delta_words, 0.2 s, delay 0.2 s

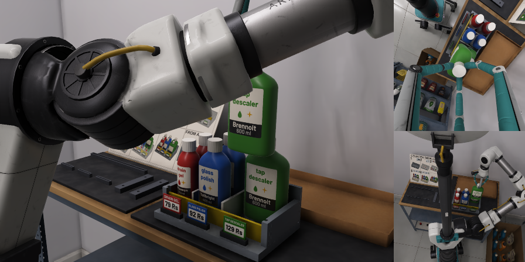R 105 60 726, 0 100 1, 66 0 76, 25, tips 0 -20 199, 16 9 199, -15 9 199. Base. Camera 1232, 0 26 97, 100 0 0

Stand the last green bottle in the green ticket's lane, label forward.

R right 6 down 28 away 4 tipaway 0 close 14t500519494i473483487m526488489 B500500500
